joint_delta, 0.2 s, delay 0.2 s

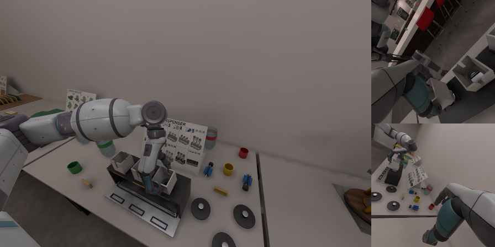R joints 126 91 -97 111 -51 57 130, 578 -421 364, 13 22 -97, 49 83 26, 60, tips 21 3 153, 21 112 154, 8 55 93. L joints 90 69 -70 130 117 -95 -126, 423 230 236, 12 -34 -93, 99 -1 13, 61, tips 21 -16 153, 30 -97 155, 6 -97 154. Torso joints 480. Base. Camera 197 35 682, 76 33 -56, 39 -92 0

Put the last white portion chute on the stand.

R500500500500500500500501t500500500i500501500m500500499 L496492498486510492499485t501480497i500513498m500507498 B500500500
